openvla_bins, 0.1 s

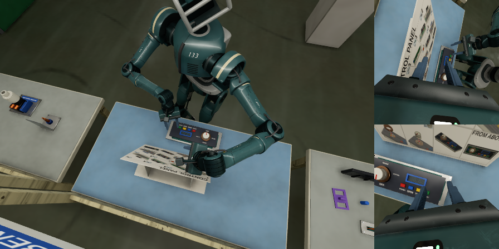R -86 11 1013, 10 71 70, -98 21 -8, 50. L -8 125 729, -44 0 90, 23 -97 11, 44. Base. Camera 1873, -2 -39 -92

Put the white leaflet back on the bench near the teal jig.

128 128 128 128 128 128 116 128 128 128 127 128 128 101 128 128 128
